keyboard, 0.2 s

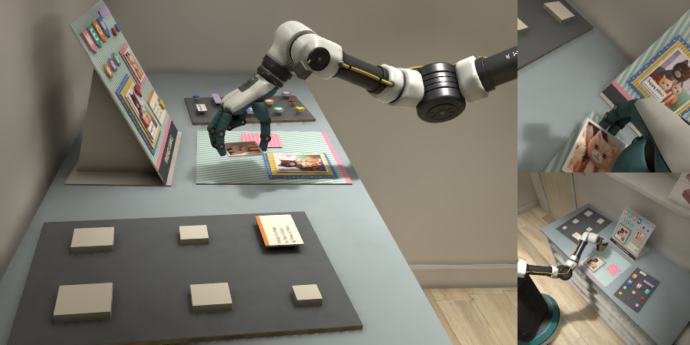R -16 440 1165, 1 100 0, -97 1 -26, 66, tips 15 6 124, 24 87 125, 6 87 125, -10 42 59, -21 40 54. Base. Camera 506, 1 39 92, 100 -4 0

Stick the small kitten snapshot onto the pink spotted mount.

> a3 w12 x15
